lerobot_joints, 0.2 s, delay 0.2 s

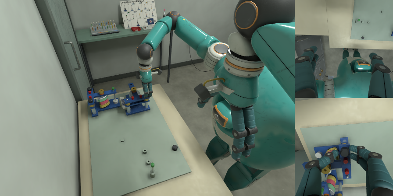R joints 100 100 -82 127 101 -79 -41, 375 -337 132, 0 0 -100, 2 100 0, 27, tips 0 -23 146, 12 21 147, -12 22 147. L joints 128 66 -54 106 -51 115 -7, 343 146 406, 0 0 -100, 0 -100 0, 126, tips 0 75 145, 12 -74 147, -12 -74 147. Torso joints 443. Base. Camera 565 336 707, -21 -72 -66, -95 30 -2
{"right_j1.pos": 100.4, "right_j2.pos": 100.4, "right_j3.pos": -82.2, "right_j4.pos": 126.9, "right_j5.pos": 100.8, "right_j6.pos": -79.3, "right_j7.pos": -40.9, "right_grip.pos": 21, "right_thumb_x.pos": 0.0, "right_thumb_y.pos": -22.5, "right_thumb_z.pos": 145.7, "right_index_x.pos": 11.5, "right_index_y.pos": 21.1, "right_index_z.pos": 146.7, "right_middle_x.pos": -11.5, "right_middle_y.pos": 21.8, "right_middle_z.pos": 146.7, "left_j1.pos": 128.0, "left_j2.pos": 65.7, "left_j3.pos": -54.3, "left_j4.pos": 106.3, "left_j5.pos": -51.1, "left_j6.pos": 115.4, "left_j7.pos": -6.6, "left_grip.pos": 100, "left_thumb_x.pos": 0.0, "left_thumb_y.pos": 75.1, "left_thumb_z.pos": 145.4, "left_index_x.pos": 11.5, "left_index_y.pos": -74.0, "left_index_z.pos": 146.6, "left_middle_x.pos": -11.5, "left_middle_y.pos": -74.0, "left_middle_z.pos": 146.5, "t1.pos": 442.9, "forward.pos": 0.0, "left.pos": 0.0, "turn_left.pos": 0.0}

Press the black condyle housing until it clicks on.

{"right_j1.pos": 106.5, "right_j2.pos": 98.2, "right_j3.pos": -85.3, "right_j4.pos": 127.7, "right_j5.pos": 102.4, "right_j6.pos": -80.5, "right_j7.pos": -37.3, "right_grip.pos": 21, "right_thumb_x.pos": 0.0, "right_thumb_y.pos": -22.6, "right_thumb_z.pos": 145.6, "right_index_x.pos": 11.5, "right_index_y.pos": 20.4, "right_index_z.pos": 146.7, "right_middle_x.pos": -11.5, "right_middle_y.pos": 21.7, "right_middle_z.pos": 146.6, "left_j1.pos": 128.1, "left_j2.pos": 65.7, "left_j3.pos": -54.2, "left_j4.pos": 106.2, "left_j5.pos": -51.1, "left_j6.pos": 115.4, "left_j7.pos": -6.5, "left_grip.pos": 100, "left_thumb_x.pos": 0.0, "left_thumb_y.pos": 75.1, "left_thumb_z.pos": 145.4, "left_index_x.pos": 11.5, "left_index_y.pos": -74.0, "left_index_z.pos": 146.6, "left_middle_x.pos": -11.5, "left_middle_y.pos": -74.0, "left_middle_z.pos": 146.6, "t1.pos": 442.5, "forward.pos": -0.1, "left.pos": 0.0, "turn_left.pos": 0.0}
